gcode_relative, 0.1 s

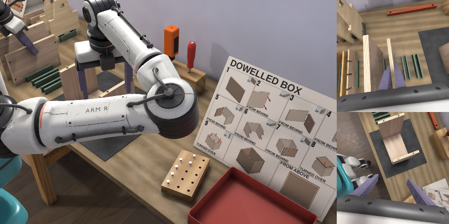R 371 -197 229, 12 16 -98, 79 -61 0, 104. L 533 316 109, 39 -6 -92, -15 -99 0, 12. Base. Camera -192 -743 812, 65 40 -65, 54 -84 1

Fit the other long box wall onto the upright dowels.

T2 G91 G1 X0.0 Y-0.3 Z12.0 A0.0 B0.0 C0.0 S0.0
